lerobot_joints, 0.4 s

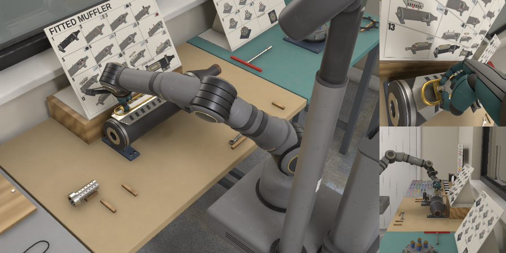R joints -56 45 -51 79 -2 56 74, 572 108 959, 1 0 -100, 58 -82 0, 1, tips 3 30 90, 17 48 92, 6 38 52. Torso joints 524. Base. Camera -306 773 1828, 51 -55 -66, -74 -68 0
{"j1.pos": -55.8, "j2.pos": 45.2, "j3.pos": -51.1, "j4.pos": 78.7, "j5.pos": -2.0, "j6.pos": 56.4, "j7.pos": 74.4, "grip.pos": 1, "thumb_x.pos": 3.0, "thumb_y.pos": 30.1, "thumb_z.pos": 89.7, "index_x.pos": 17.1, "index_y.pos": 48.4, "index_z.pos": 91.9, "middle_x.pos": 5.6, "middle_y.pos": 38.0, "middle_z.pos": 52.2, "t1.pos": 523.6, "forward.pos": 0.0, "left.pos": 0.0, "turn_left.pos": 0.0}

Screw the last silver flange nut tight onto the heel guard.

{"j1.pos": -56.2, "j2.pos": 45.3, "j3.pos": -51.3, "j4.pos": 79.1, "j5.pos": -2.0, "j6.pos": 56.8, "j7.pos": 75.0, "grip.pos": 13, "thumb_x.pos": 6.0, "thumb_y.pos": 21.6, "thumb_z.pos": 89.7, "index_x.pos": 16.2, "index_y.pos": 56.7, "index_z.pos": 91.5, "middle_x.pos": 5.6, "middle_y.pos": 37.0, "middle_z.pos": 55.2, "t1.pos": 523.5, "forward.pos": -0.1, "left.pos": 0.0, "turn_left.pos": 0.0}
